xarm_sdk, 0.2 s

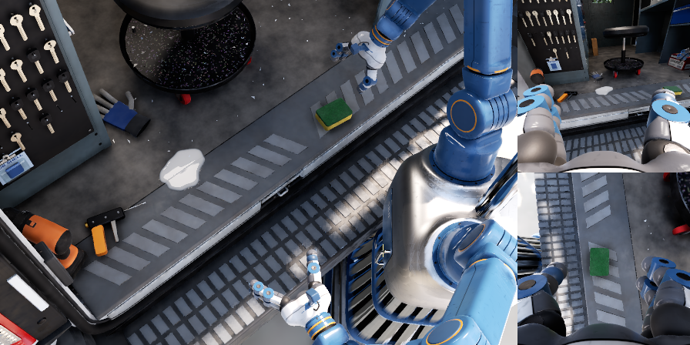R 299 -399 884, 46 25 -85, 57 -82 7, 90, tips 0 -57 116, 15 55 117, -15 55 117. L 436 219 976, 60 -80 -7, -80 -60 -1, 115, tips 0 72 116, 15 -71 117, -15 -71 117. Camera 476 637 2252, 3 -46 -89, -100 -9 2
right.set_servo_cartesian([298.5, -399.2, 883.8, 175.3, -31.2, 37.6])
right.set_gripper_position(665)
right.move_thumb(0.0, -56.9, 115.7)
right.move_index(15.3, 55.4, 117.3)
right.move_middle(-15.3, 55.4, 117.3)
left.set_servo_cartesian([435.7, 219.2, 976.4, -171.7, -85.8, -61.6])
left.set_gripper_position(850)
left.move_thumb(0.0, 72.0, 115.6)
left.move_index(15.2, -70.7, 117.3)
left.move_middle(-15.2, -70.7, 117.3)

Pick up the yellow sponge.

right.set_servo_cartesian([298.6, -399.2, 861.7, 175.3, -31.2, 37.6])
right.set_gripper_position(664)
right.move_thumb(0.0, -57.2, 115.6)
right.move_index(15.3, 55.1, 116.9)
right.move_middle(-15.3, 55.1, 116.9)
left.set_servo_cartesian([435.8, 218.9, 976.7, -171.4, -85.9, -62.1])
